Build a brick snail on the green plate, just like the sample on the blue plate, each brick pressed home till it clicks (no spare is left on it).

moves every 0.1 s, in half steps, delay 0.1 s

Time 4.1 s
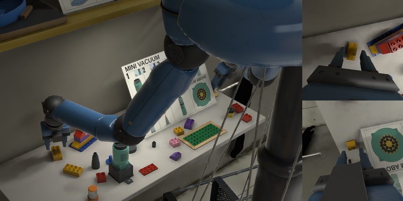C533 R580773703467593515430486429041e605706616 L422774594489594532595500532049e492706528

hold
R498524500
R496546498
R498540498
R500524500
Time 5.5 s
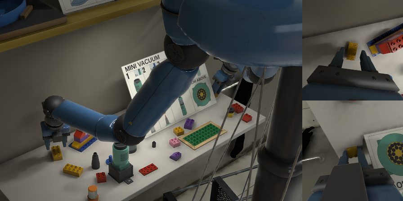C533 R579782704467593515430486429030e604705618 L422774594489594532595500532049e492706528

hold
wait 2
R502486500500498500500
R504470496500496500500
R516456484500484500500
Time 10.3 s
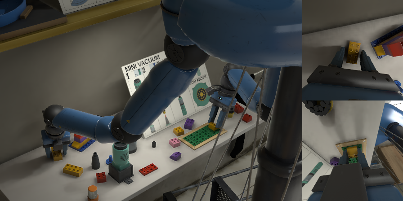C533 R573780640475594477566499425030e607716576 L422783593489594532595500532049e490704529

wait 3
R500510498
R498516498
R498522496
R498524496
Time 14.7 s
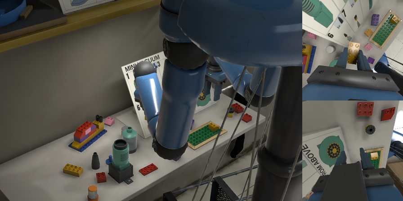C533 R572765669500600500566500425044e600714595 L512754618514594531590500457030e521714523

L598518528502522498500
L598520530502522500500
L598522530500522500500
L596524528500520498500
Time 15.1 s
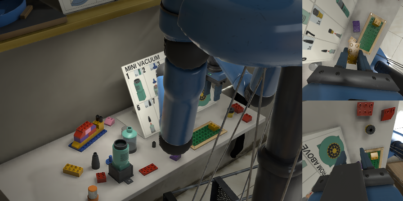C533 R572765669500600500566500425044e600714595 L534758624519594528581500442030e525713527

L596526528500520498500
L591530526500520500500
L581534523502520500500
L560538518502516500500
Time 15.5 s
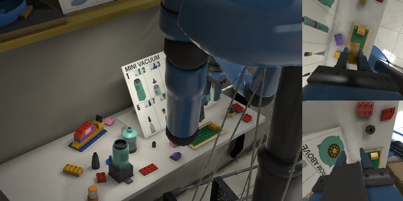C533 R572765669500600500566500425044e600714595 L555765630524594524571500430030e530710535

L537538510500510500500
L517532504500506498500
L504522502
L500512500
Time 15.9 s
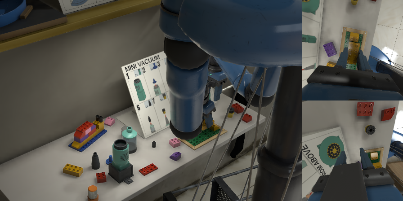C533 R572766669500600500566500425044e600714595 L563773631526594522566500425030e533708540

L500506500
hold
hold
hold
L500512500
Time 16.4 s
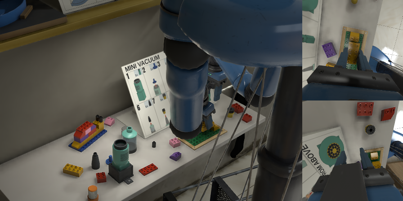C533 R572766669500600500566500425044e600714595 L563774632526594523566500425030e533708540

L500522502
L502522504
L502516504
L502512502
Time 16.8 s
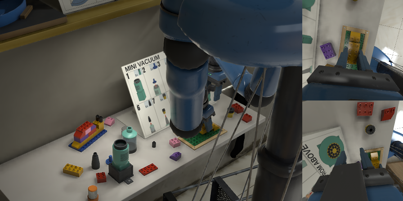C533 R572765669500600500566500425044e600714595 L563778632526594522566499425030e534707542

L500508500
L500508498
L500508498
hold
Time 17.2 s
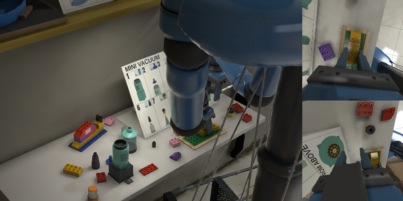C533 R572766669500600500566500425044e600714595 L563780632526594522566500425030e534707542

hold
L500500500
L500498500
hold
L500500500
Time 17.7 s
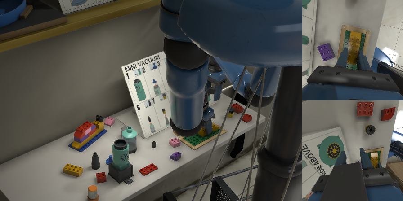C533 R572766670500600500566500425044e600714595 L563780632526594522566500425030e534707542

L500504500
L500506498
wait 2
L502512500
L502516500
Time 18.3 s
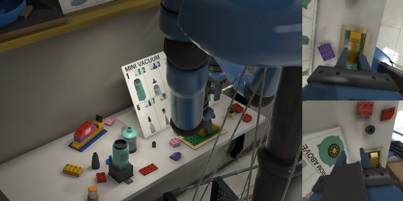C533 R572765669500600500566500425044e600714595 L563780632526594523566500425030e534707542

L502524500
L502530500
L502530500
L502528500
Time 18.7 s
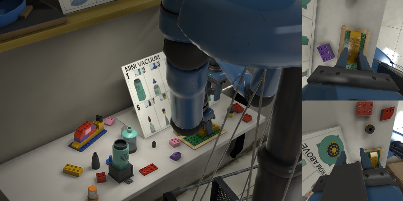C533 R571765669500600500566500425044e600714595 L563781632526594523566500425030e534707543

hold
hold
L500514498498500500514
L500502498
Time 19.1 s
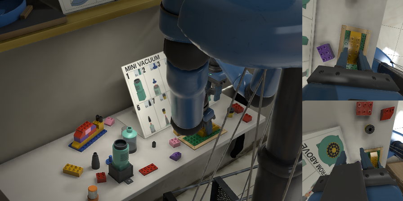C533 R572765669500600500566500425044e600714595 L564781632526594523566500425030e534706544

L500500498500500500500
L500498498
hold
hold
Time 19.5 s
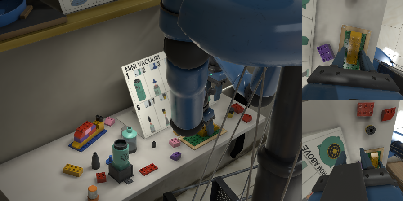C533 R572766670500600500566500425044e600714595 L563781632526594523566500425044e534707542

hold
hold
hold
hold
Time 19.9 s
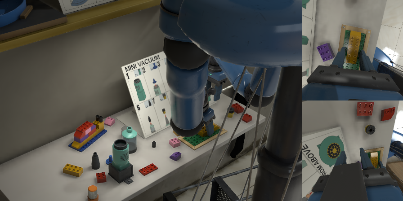C533 R572765670500600500566500425044e600714595 L563781632526594523566500425044e534707542

hold
R500500500500500500497 L500486498500500500505
R500500500 L496470496498504500500
L483452490496514504500
R500500498 L466438480495524507500
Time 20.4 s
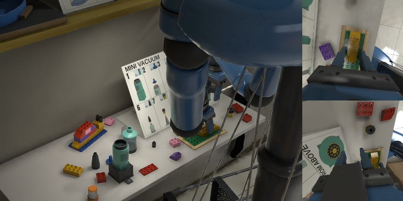C533 R572766670500600500566500425041e600714595 L563778632526594522565500424044e534707542

R493500489500496500500 L444438468495530509500
R482500480500488500500 L427446458495534509500
R466502464500480500500 L416458453493536509500
R452506447500472500500 L412466451493534511500
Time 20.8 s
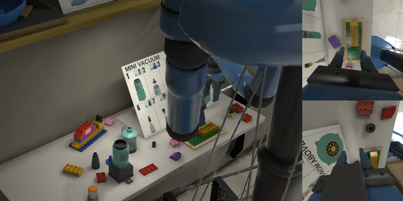C533 R570766668500600500569500427041e600714594 L551765625524596513547501412049e530709538

R447508439500466500500 L410472450495534513500
R445508440500466500500 L408476450497536510500
R445510440500466500500 L408480450495536511500
R448514443500466502500 L408480452497534512500
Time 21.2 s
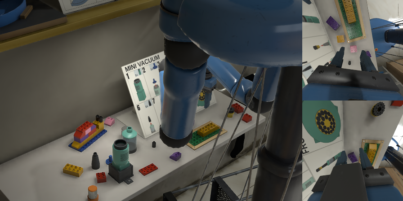C533 R558767655500600500584500446041e599715587 L531758615519598505522501402049e525711533

R459524454500470502500 L406484450497534512500
R472530467500478500500 L406486450497536512500
R486526483500488500500 L404486452499536512500
R495520494 L404488452502534514500
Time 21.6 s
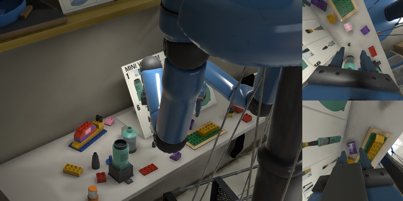C533 R549772645500600501594500466041e600716584 L511754605511599500496500400049e521713528

R500512500 L406490452502534514500
R502506500 L406492452501534512500
L406494452501522508500
R500500500 L404496452500512504500
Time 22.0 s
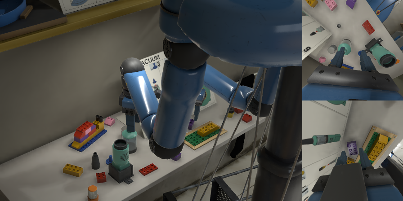C533 R548775645500600500595500467041e600716583 L490752595502600500470500405049e518714523

L406500450
L406504452
L408508452
L408514452
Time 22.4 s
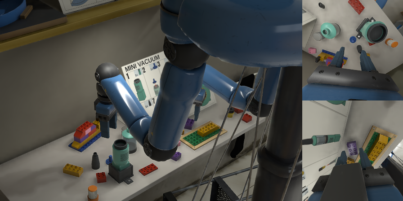C533 R548775645500600500594500467041e600716583 L469752584501600500465501406049e513714521

L410526453
L415538457
L428554464
L444566470
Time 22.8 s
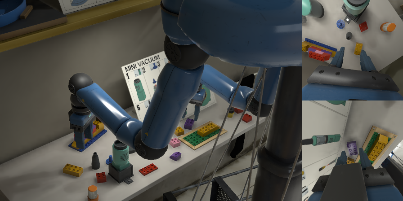C533 R548775645500600501594500467041e600716583 L449757574501600500465501406049e507712521

L466564482
L485556492
L494540499
L498526500
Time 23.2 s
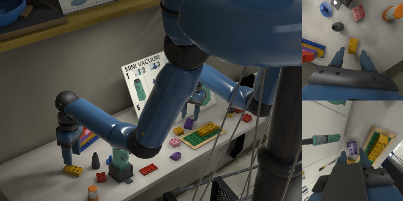C533 R548775645500600501594500467041e600716583 L440771570501600500465500406049e503711521

L500514500500500502500
L502506500
hold
L500500500
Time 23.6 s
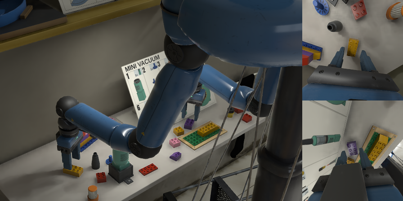C533 R548775645500600501594500467041e600716583 L440775570500600500465500406049e503711521

hold
hold
R500524500498498500500
R498546500
R498542500
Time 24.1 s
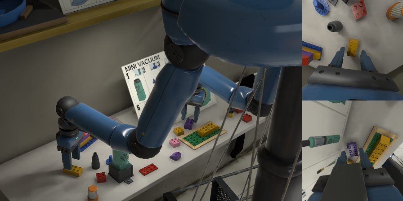C533 R548779645500600500595500468041e600715584 L440775570500600500465500406049e503711521

R500526500
hold
R500502500
hold
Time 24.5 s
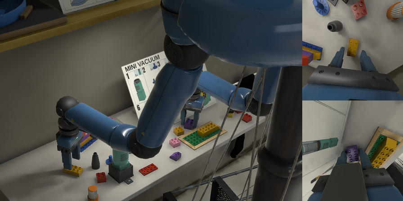C533 R548784645500600500595500468041e599715584 L440775570500600500465500406049e503711521

hold
R500498500500500500477
hold
hold
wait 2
